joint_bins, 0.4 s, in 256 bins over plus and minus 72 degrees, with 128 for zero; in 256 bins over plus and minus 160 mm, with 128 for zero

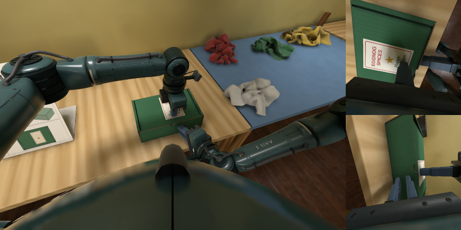R joints 70 35 -126 123 -29 -65 19, 403 -34 47, 78 48 -40, 33 22 92, 14. L joints 80 12 -91 85 80 -86 1, 457 -3 89, 0 1 -100, -95 -30 -1, 0. Torso joints 464. Base. Head 0 52. Camera 104 0 525, 62 0 -79, 0 -100 0

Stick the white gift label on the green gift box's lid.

128 128 128 128 128 128 128 33 129 129 131 103 130 128 101 0 128 128 128 128 128 128
